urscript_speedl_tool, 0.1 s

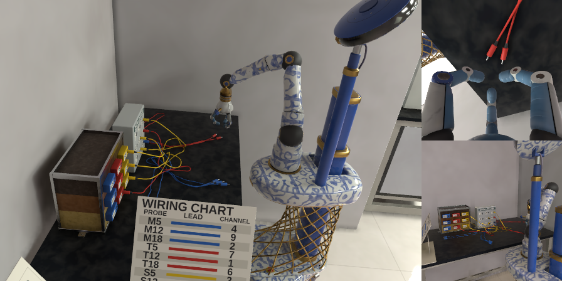R 132 920 1748, 0 100 3, -53 -2 85, 30, tips 0 -23 133, 20 11 133, -20 12 133. Base. Camera 990, 4 50 86, 100 -7 0

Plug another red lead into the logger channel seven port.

speedl(in_tool([0.051, -0.026, 0.060, -0.01, 0.01, -0.37]), a=5)
rq_move(201)
set_thumb([0.000, 0.000, 0.000])
set_index([0.000, 0.000, 0.000])
set_middle([0.000, 0.000, 0.000])
set_base([0.000, 0.000, 0.00])
